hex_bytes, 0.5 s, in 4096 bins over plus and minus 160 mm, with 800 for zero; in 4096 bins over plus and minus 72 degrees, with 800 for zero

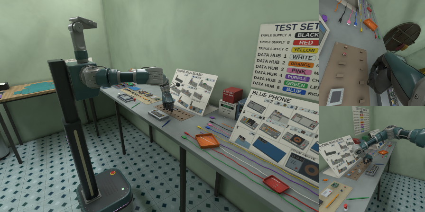R 55 533 1150, 4 100 -5, 16 -5 -99, 0, tips 18 37 106, 19 55 108, 7 44 71, -10 41 63, -21 40 57. Base. Camera 565, -2 39 92, 100 5 0

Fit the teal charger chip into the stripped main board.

5778407F67F47D0BAEFFF7FD80C7F97FF7F47F9800800800800800800800800800800800800
